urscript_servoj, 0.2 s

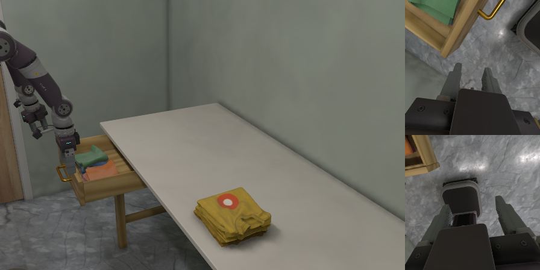R joints -4 27 -3 128 0 28 2, 387 -168 907, 0 0 -100, 2 -100 0, 80. L joints 21 16 30 120 -1 2 -86, 363 308 842, 18 7 -98, -89 -41 -20, 39. Torso joints 656. Base. Camera 168 -1547 1648, 44 80 -42, 88 -47 3
servoj([-0.0617, 0.4669, -0.0565, 2.2348, 0.0067, 0.4933, 0.0335]) # right
rq_move(39) # right
servoj([0.3734, 0.2834, 0.5208, 2.0989, -0.0156, 0.0394, -1.5018]) # left
rq_move(150) # left
set_torso([0.656])
set_base([0.000, 0.000, 0.0000])

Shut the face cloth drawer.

servoj([-0.0612, 0.4741, -0.0526, 2.2342, 0.0082, 0.4828, 0.0315]) # right
servoj([0.2949, 0.2849, 0.5689, 2.1428, -0.0030, -0.1157, -1.4869]) # left
set_torso([0.659])
